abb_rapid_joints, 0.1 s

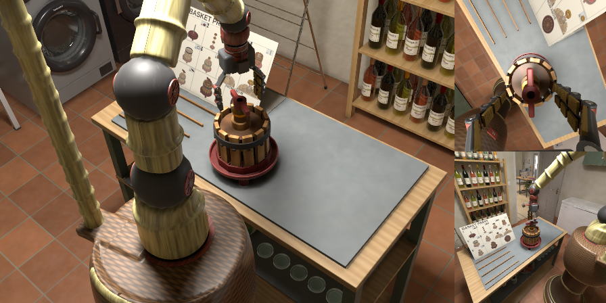R joints -12 3 42 93 0 42 138, 531 104 281, -1 0 -100, 80 -60 -1, 110. Torso joints 407. Base. Camera -533 -540 1315, 59 39 -71, 49 -87 -7
MoveAbsJ [-11.5,3.3,41.6,92.9,0.2,42.4,137.9], vmax, fine, tool0;
g_MoveTo 109.6;
Set_torso [406.5];
Set_base [0.0,0.0,0.0];

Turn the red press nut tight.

MoveAbsJ [-12.0,6.0,41.3,90.2,0.4,42.4,136.2], vmax, fine, tool0;
Set_base [0.0,-0.2,0.0];
